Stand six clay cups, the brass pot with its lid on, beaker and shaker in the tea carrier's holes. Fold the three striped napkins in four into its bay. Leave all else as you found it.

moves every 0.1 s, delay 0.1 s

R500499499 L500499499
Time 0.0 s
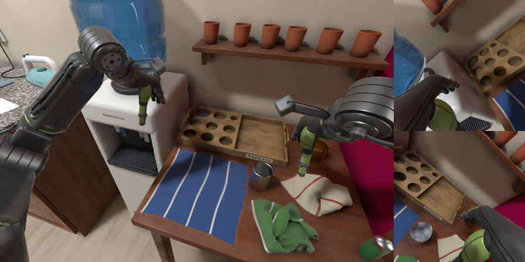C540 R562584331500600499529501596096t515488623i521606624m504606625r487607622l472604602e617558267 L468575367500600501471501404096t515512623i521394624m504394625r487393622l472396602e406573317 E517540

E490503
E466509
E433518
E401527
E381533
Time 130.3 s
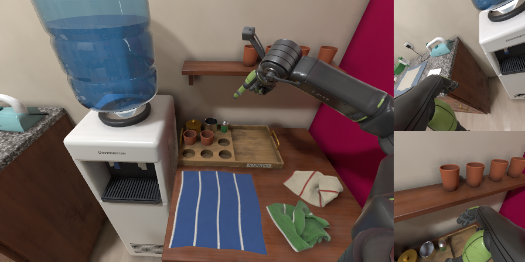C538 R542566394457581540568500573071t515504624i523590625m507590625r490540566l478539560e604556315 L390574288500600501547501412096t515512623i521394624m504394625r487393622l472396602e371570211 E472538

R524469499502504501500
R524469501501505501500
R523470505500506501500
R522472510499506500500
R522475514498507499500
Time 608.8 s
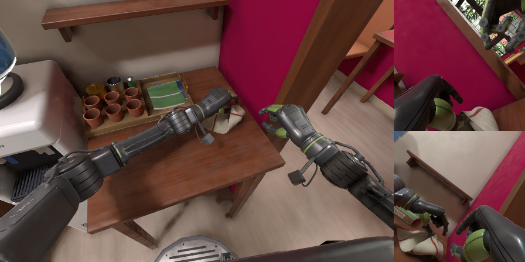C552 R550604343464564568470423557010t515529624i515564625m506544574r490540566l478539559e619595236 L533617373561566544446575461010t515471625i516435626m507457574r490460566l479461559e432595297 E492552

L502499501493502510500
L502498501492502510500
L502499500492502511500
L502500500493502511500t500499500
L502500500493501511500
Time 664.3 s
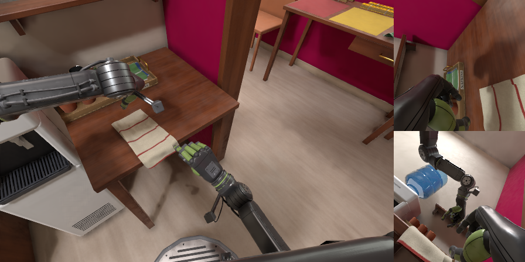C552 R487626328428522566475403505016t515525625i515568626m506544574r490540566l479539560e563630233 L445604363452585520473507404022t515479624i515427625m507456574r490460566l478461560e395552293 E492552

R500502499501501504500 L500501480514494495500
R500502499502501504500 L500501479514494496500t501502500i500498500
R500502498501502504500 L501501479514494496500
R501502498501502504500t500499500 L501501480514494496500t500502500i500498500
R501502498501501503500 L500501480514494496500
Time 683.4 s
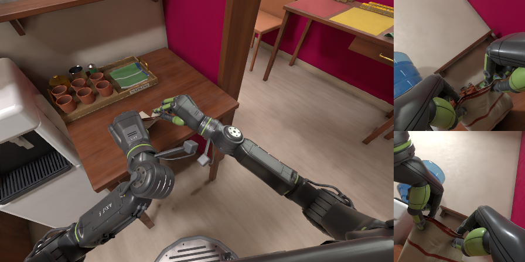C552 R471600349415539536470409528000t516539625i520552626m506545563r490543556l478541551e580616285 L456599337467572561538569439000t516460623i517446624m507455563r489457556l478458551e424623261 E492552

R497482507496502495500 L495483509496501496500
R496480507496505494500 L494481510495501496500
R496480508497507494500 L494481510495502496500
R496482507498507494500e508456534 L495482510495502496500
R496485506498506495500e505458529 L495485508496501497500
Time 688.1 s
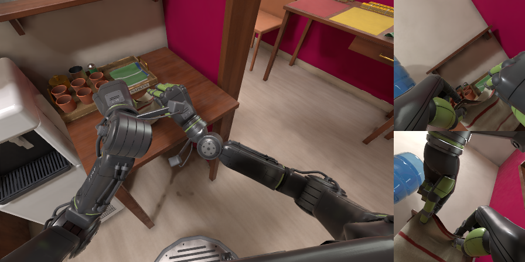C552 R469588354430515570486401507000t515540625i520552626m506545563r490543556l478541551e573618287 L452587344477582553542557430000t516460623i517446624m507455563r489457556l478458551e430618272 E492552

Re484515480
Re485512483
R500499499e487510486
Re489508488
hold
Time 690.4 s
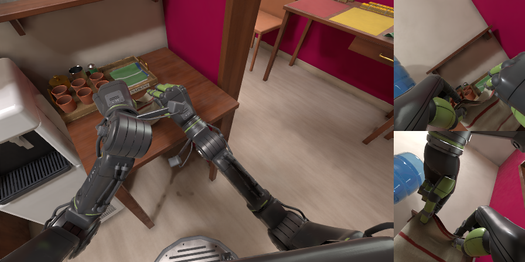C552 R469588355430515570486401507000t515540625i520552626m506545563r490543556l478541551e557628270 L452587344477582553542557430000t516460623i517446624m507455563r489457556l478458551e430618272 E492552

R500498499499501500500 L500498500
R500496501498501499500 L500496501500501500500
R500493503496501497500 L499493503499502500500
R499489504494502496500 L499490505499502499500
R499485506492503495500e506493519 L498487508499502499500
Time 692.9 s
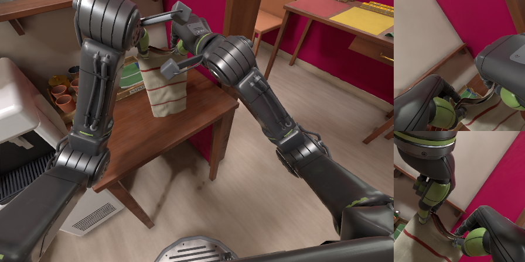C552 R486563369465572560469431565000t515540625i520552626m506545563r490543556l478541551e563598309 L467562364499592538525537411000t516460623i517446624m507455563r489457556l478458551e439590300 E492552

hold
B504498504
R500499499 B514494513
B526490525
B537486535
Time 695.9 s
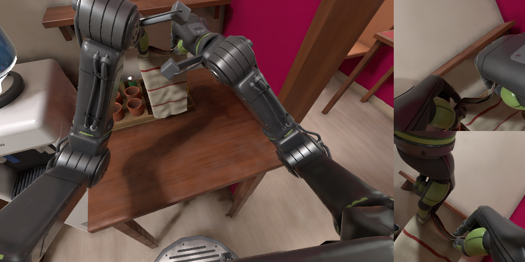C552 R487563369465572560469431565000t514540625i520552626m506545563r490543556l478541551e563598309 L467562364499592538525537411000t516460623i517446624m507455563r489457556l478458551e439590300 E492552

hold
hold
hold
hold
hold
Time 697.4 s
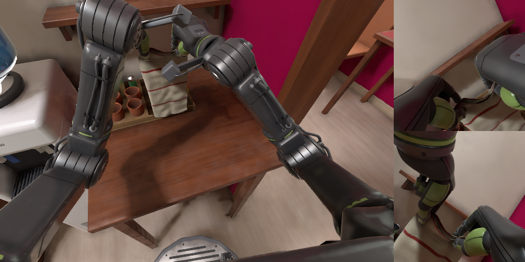C552 R487565370465572560469431565000t514540625i520552626m506545563r490543556l478541551e564600308 L468564364499592538525537411000t516460623i517446624m507455563r489457556l478458551e436590300 E492552

R502514505 L501513505e484501497
R501514508 L500513508e484499498
R499511512 L498511511e484496499
R497508514499500499500 L496509514499501499500e484493500
R495505516 L495506516e484490501
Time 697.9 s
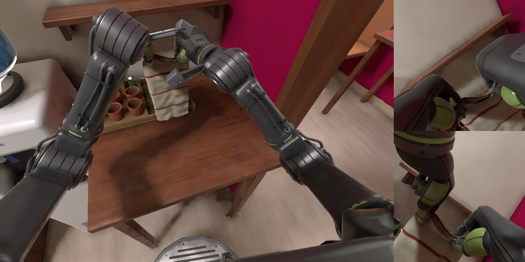C552 R487572376466573560469431566000t514540625i520552626m506545563r490543556l478541551e565602307 L468571370499593537525536410000t516460623i517446624m507455563r489457556l478458551e428589299 E492552

R494505517 L494505517e487487503
R493503518 L493502518e488486503
R493500518499500500500 L493500518499500499500e489484504
R494499518 L493500518e490484504
R494500518 L492500518e496488504
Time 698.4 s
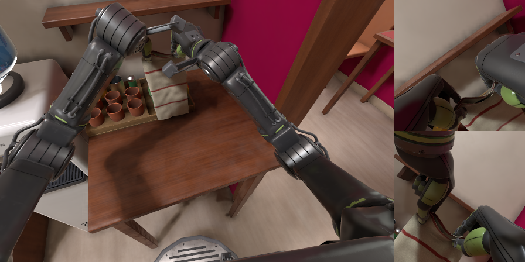C552 R484574386466574558468433567000t514540625i520552626m506545563r490543556l478541551e562598309 L464573380500593536525535410000t516460623i517446624m507455563r489457556l478458551e421581300 E492552

R494499517500500500500 L493499517e500493503
R494499516 L494499516500500500500e502494503
R494498515500500500500 L494500515
R495499514e497489507 L495500513
R496499511e501487508 L496499511
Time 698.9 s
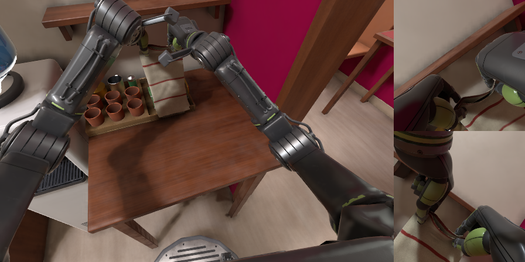C552 R480574395466574558468433567000t514540625i520552626m506545563r490543556l478541551e558594313 L461574389500594535525534409000t516460623i517446624m507455563r489457556l478458551e422578302 E492552

R498499509e501489506 L496498509
R498498506e499493504 L497499506
R498498503 L498499503
R499499501 L499499501
hold
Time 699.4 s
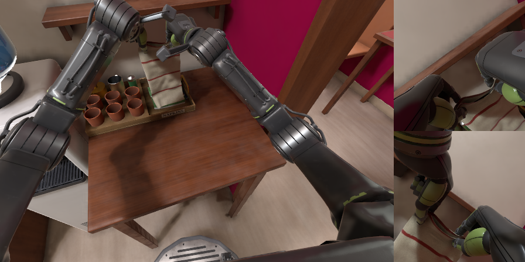C552 R479574398466574558468433567000t514540625i520552626m506545563r490543556l478541551e558590315 L460573393500594535525534409000t516460623i517446624m507455563r489457556l478458551e423577302 E492552

hold
hold
hold
hold
R501499498 L501499498
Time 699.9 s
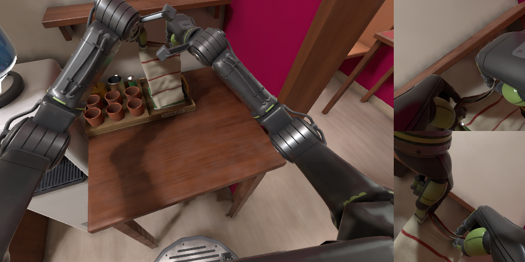C552 R479575398466574558468433567000t514540625i520552626m506545563r490543556l478541551e558591315 L460573393500593536525534409000t516460623i517446624m507455563r489457556l478458551e423577302 E492552

hold
hold
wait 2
R500499500 L499499501
R499499502 L499499502
R498500503501500500500 L498498505501500500500
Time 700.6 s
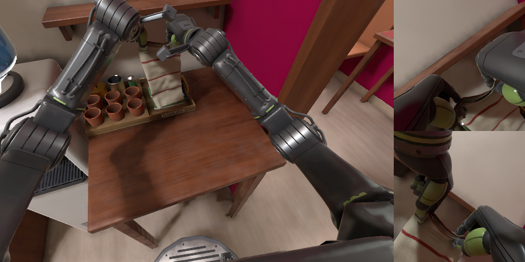C552 R479575399466574558468433567000t514540625i520552626m506545563r490543556l478541551e558590315 L460574393500594535525534409000t516460623i517446624m507455563r489457556l478458551e423576303 E492552

R497500505 L496499507
R496501507502500501500 L495499509502500501500
R496500508 L495499511503500501500
R496502508502500501500 L495500511
R496502508503500501500 L495502511503499501500
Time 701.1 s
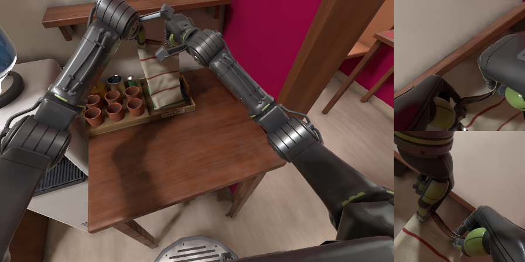C552 R477576403465573560469431566000t514540625i520552626m506545563r490543556l478541551e555590315 L457574398499592538525537411000t516460623i517446624m507455563r489457556l478458551e424575303 E492552

R496504508504500501500 L495504510504499501500
R497506509504500501500 L496507509504500501500
R497509509504500502500 L496509509504500501500
R497510509504500502500 L496510508504500502500
R497511509504500502500 L497511507504500502500
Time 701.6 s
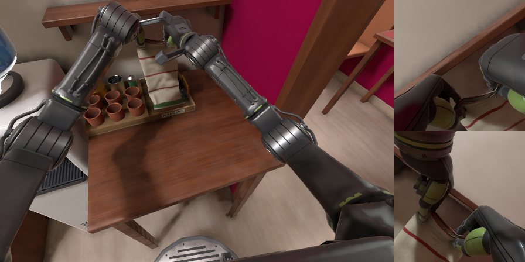C552 R475579408464568564470426561000t514540625i520552626m506545563r490543556l478541551e552592314 L455577404497590544525543413000t516460623i517446624m507455563r489457556l478458551e424578302 E492552

R497510509505500502500 L496511508505500502500
R496510509505500501500 L497511508505500501500
R497510509504501501500 L497511507504500501500
R498509508503501501500 L497510506503500501500
R498508506503500501500 L498508505503500501500
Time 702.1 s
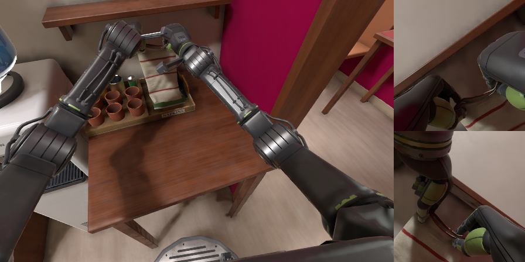C552 R473585414462562569473421555000t514540625i520551626m506545563r490543556l478541551e546594312 L453584409495586550523550417000t516460623i517446624m507455563r489457556l478458551e424581301 E492552

R498505504 L499506504502500501500
R499503502502500501500 L499503502
R500500501 L500500500501500500500
hold
hold
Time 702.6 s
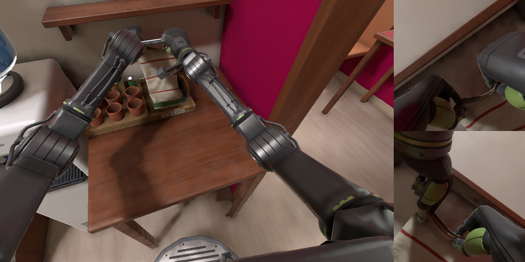C552 R472588416461559571474419553000t514540625i520551626m506545563r490543556l478541551e544595311 L452586411494585553523553418000t516460623i517446624m507455563r489457556l478458551e425582301 E492552

hold
hold
hold
R500500500 L499500500
R499501502 L499502501501500501500
R499504505502500501500 L498505504502500501500
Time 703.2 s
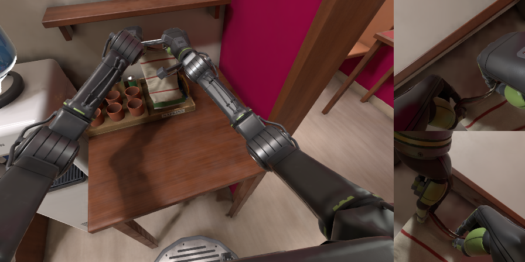C552 R472588417461559571474419553000t514540625i520551626m506545563r490543556l478541551e543594312 L452587412494585553523553418000t516460623i517446624m507455563r489457556l478458551e425582301 E492552

R499506507503500501500 L498507506503500501500
R498509508503500501500 L497509507503500501500
R497509509503500501500 L497510507503500502500
R498510509503500501500 L497510507503500502500
R498510506503501500500 L498510505502501501500
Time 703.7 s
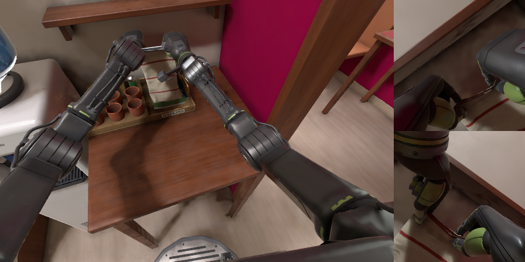C552 R470594422460554574475416548000t514540625i520551626m506545563r490543556l478541551e535593311 L450592416492582557521558421000t516460623i517446624m507455563r489457556l478458551e427584301 E492552

R498509500502501499500 L499509500501502501500
R500509494501502497500 L500508495499503501500
R503507490500503496500 L503506490496505501500
R505506486499503495500e510513494 L505505487494505500500e489499497
R506506485498503495500e518512497 L505506485494504500500
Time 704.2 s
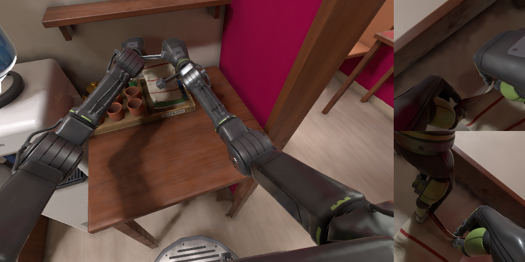C552 R470598420465555576473417548000t514540625i520551626m506545563r490543556l478541551e534597307 L451597415494583555515555418000t516460623i517446624m507455563r489457556l478458551e424585299 E492552

R506508485497503496500e519510498 L505508485494503499500
R505510485495502496500e516508498 L505510485493502498500
R505511485495502496500e514506498 L505510486494501498500
R505511486495502497500e512505498 L504510487494500498500
R504511488495501497500e510504499 L504511488494500498500
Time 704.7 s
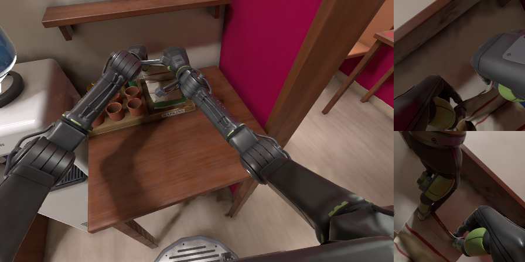C552 R473604412473563573469423555000t514540625i520551626m506545563r490543556l478541551e543602306 L453603407498589546513545412000t516460623i517446624m507455563r489457556l478458551e421588297 E492552

R504510490495501497500 L503510489494500498500
R504510490495501498500 L503510490495500498500
R503509491495500498500 L503508491496500498500
R503508493496500498500 L502507493496500499500
R502504495 L502504495497500499500
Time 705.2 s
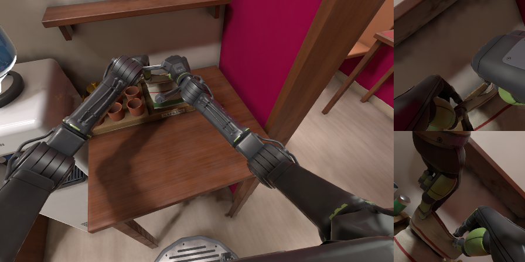C552 R474610407477570567466429562000t514540625i520551626m506545563r490543556l478541551e547604305 L455608402501593537515536408000t516460623i517446624m507455563r489457556l478458551e420589296 E492552

R502503496498500499500 L502502496
L501501497499500500500
hold
hold
hold
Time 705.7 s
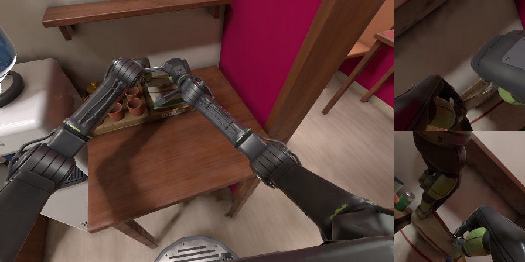C552 R475612406478572566465431564000t514540625i520552626m506545563r490543556l478541551e547604305 L455610401502594534515534407000t516460623i517446624m507455563r489457556l478458551e420590296 E492552

hold
L500498499
hold
R501498500
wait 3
R501500498 L501500498
R501502497499501500500 L501501497499500500500
R502504495499501499500 L502503495498500499500
R502505494498500499500 L503504494498500499500
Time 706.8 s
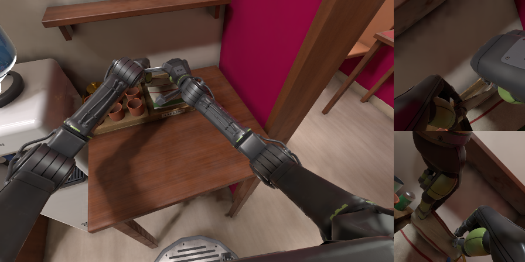C552 R475612406478573565466432565000t514540625i520552626m506545563r490543556l478541551e547605305 L456611400502594533515533407000t516460623i517446624m507455563r489457556l478458551e420590295 E492552

R502506493498500499500 L504505492498500499500
R502507492497500499500 L504506491497500499500
R503508492497500499500 L503507492497500499500
R503507493498500499500 L503506492498500499500
R502506494498500499500 L503505493498500499500
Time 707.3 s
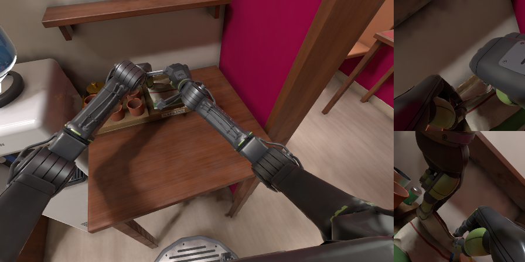C552 R476617402480576562465435568000t514540625i520551626m506545563r490543556l478541551e549607303 L457615397504596529516528405000t516460623i517446624m507455563r489457556l478458551e420592294 E492552

R502505494 L503504494498500499500
R502503495499500500500 L502503495
R501502497499500500500 L501502496
hold
hold
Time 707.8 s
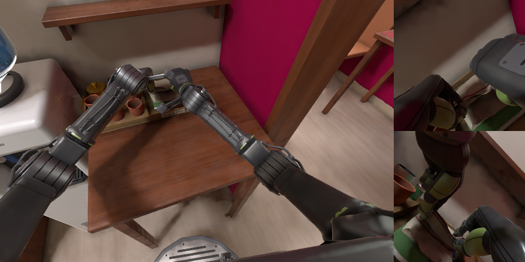C552 R477619400480577560464437569000t514540625i520551626m506545563r490543556l478541551e550607302 L458617394505596527516526405000t516460623i517446624m507455563r489457556l478458551e420594293 E492552

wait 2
Rt503522491i501479491 L501498499t501485494i502514494r500500501
Rt505535482i503467481m500500501r500500501l500500501 Lt503472486i505526486m500501501l501500501
Rt507541477i506461475 Lt504466481i506531481
R501498499t506531485i505471484m500499503r500499502 Lt504471485i506527485m499500500
Rt504512495i502489495m500500506r500500504l501497503 Lt503473487i505525487m500499499
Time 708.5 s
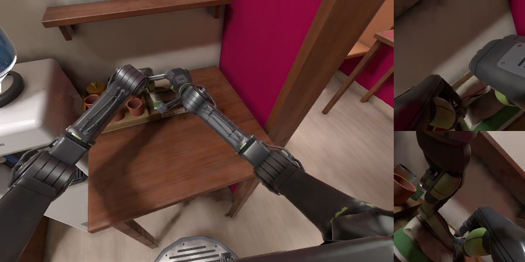C552 R477619400480577560464437569000t512541625i517552626m506544564r490543557l478541552e550607302 L458617394505596527516526405000t516460623i517446624m506456564r490457557l478458552e420593293 E492552

Rt503495499i499506499m500500506r500499504l501497505 L500498499499500500500t502480491i504519491m500500502r500501501l500501501
R501498498t503496500i498505500m500500506r500498507l501499506 Lt500496498i501504498m500502504r500501504l500502504
R501497497t503490500i497511499m500500505l500500504 L502497497t499507501i499494501m500501506r500502508l501502506
R502496495i498508500m500499504l500500503 L503496495t499511501i498490501l500501504
R503494492t500494500i499506500m500500502 L503494493t499512502i498489502m500500503r500501505l500500502
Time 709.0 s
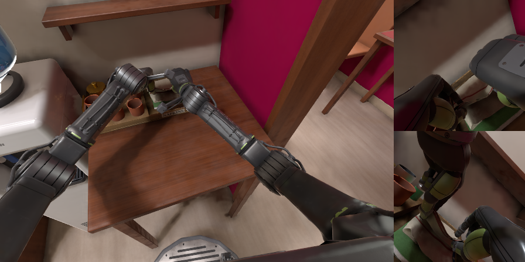C552 R477618400480577560464437569005t515532624i515561625m506544574r490540565l479539559e551608302 L459616393505596526516525405001t515465624i516441625m506456569r490460564l479461557e420593293 E492552

R503493490t500496500i500504500r500500501 L503493490i499493501m500500502l500500502
R504490488 L504490487t500503500i500498500m500500502
R505487485t500496500i500504500 L505486486501501500500t500502500i500498500m500500502
R506483483501499501500 L506482484501501501500i500498500m500500502l501500501
R507480482501499502500t500496500i500504500e515500499 L506481482501500501500t500504500i500496500m500500502e494497499
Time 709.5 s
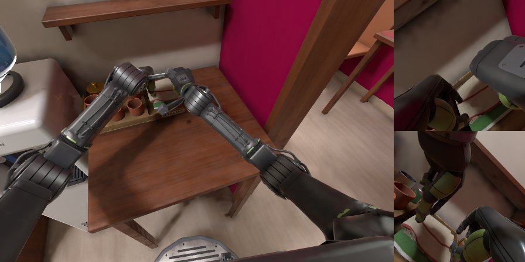C552 R480613393480577560464437569013t515527624i515567625m506544574r490540566l479539560e556610300 L461610387505596527516526405013t515473625i515434625m507456572r490460566l478461559e417594292 E492552

R508479482501499502500e516499499 L506479482502500501500m500500502e493496499
R508480482501498502500t500495500i500505500e514500498 L505479482502500501500t501505500i500495500
R509483483 L503482481502500501500
R510485485501499501500t500495500i500505500 L500485482502500501500t500505500i500495500
R512487487501499502500 L497488482502500501500
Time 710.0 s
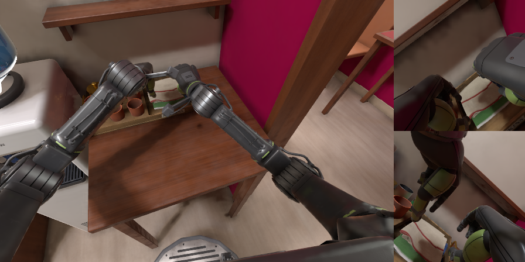C552 R484603384476575561465434566022t515521624i516573625m506544574r490540566l479539560e563611298 L463601378503595531515530406022t515479625i515427625m507456574r490460566l479461559e413594290 E492552

R512489487t500495500i500505500 L496490482503500501500t500505500i500495500
R513491487500499501500 L495491482503500501500
R513491488501498501500t500495500i499505500 L495491482503500501500t500505500i500495500
R513491488501498502500 L495492482503500501500
R513490488t500495500i500505500 L495492482503500501500t500505500i500496500
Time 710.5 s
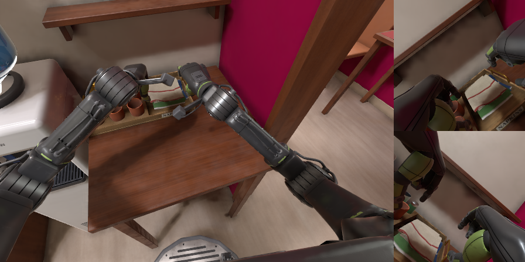C552 R491598378472574562465432565032t515515624i515580625m506544574r490540566l479539560e572611296 L460597369501593537515536408032t515485625i515421625m507456574r490460566l479461560e408595286 E492552

R513491488500499502500 L495491482503500501500t500504500i500497500
R513491488501499502500t500494500i500504500 L495491482503500502500t500505500i500495500
R513491488i500503500 L495491483503500502500t500504500
R512490488501499501500t500495500i500504500 L496491483503500501500t500505500i500495500
R512490488501499501500i500504500 L495491482503500501500
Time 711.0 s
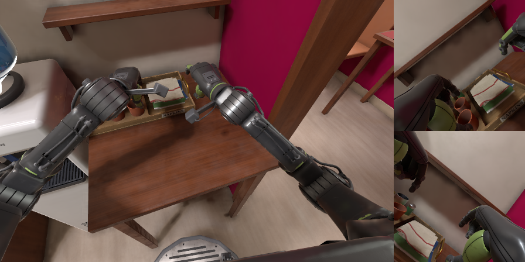C552 R497594372469572562466431563042t515508624i515585625m506544574r490540566l479539560e579611292 L457592360499591542514542410042t515492625i515414625m507456574r490460566l479461560e403596282 E492552

R513491487500499502500t500496500i500504500 L495491482503500501500t500505500i500495500e489498493
R513491487500499502500t500496500i500504500 L495491482503500501500
R512491488501499501500t500495500i500504500 L495491482503500501500t500505500i500496500
R511492490501499501500i500503500 L496492484503500501500
R510493491t500497500i500503500 L496494487502500501500i500497500
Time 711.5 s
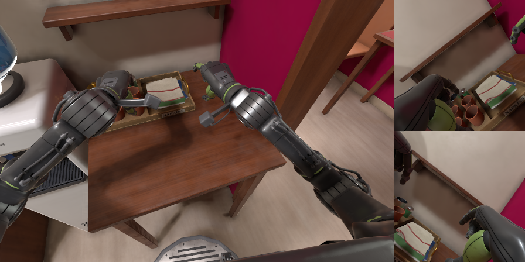C552 R504589366466570562467429562051t515502624i515592625m506544574r490540566l479539560e587610289 L454588351498588548513548413051t515498625i515408625m507456574r490460566l479461560e398596278 E492552

R507494493500499501500 L497495491501500501500
R504496495 L498496494501500501500i500499500
R502498497 L500498496
hold
hold
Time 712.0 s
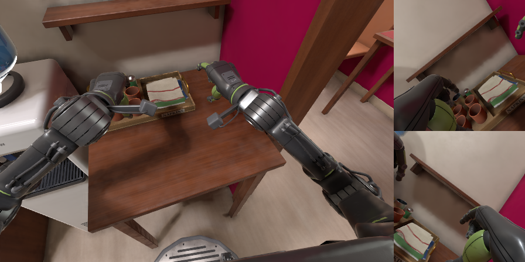C552 R506588364465570562467429562053t515500624i515593625m506544574r490540566l479539560e590609288 L453587348497587549513549414053t515499625i515407625m507456574r490460566l479461560e397596276 E492552

hold
hold
hold
R499499499
hold
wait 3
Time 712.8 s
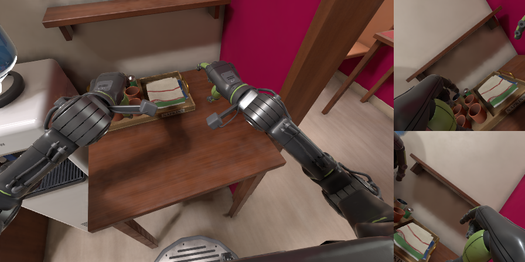C552 R506588364465570562467429562053t515500624i515593625m506544574r490540566l479539560e590609288 L453587348497587549513549414053t515499625i515407625m507456574r490460566l479461560e397596277 E492552

hold
hold
hold
hold
hold
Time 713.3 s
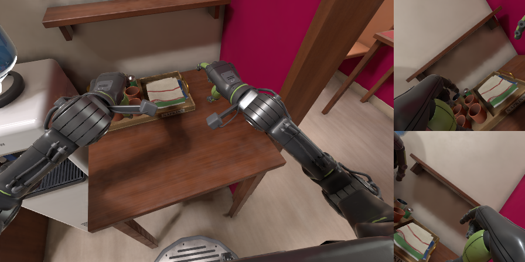C552 R506588364465570562467429562053t515500624i515593625m506544574r490540566l479539560e590609288 L453587348497587549513549414053t515499625i515407625m507456574r490460566l479461560e397596277 E492552

done
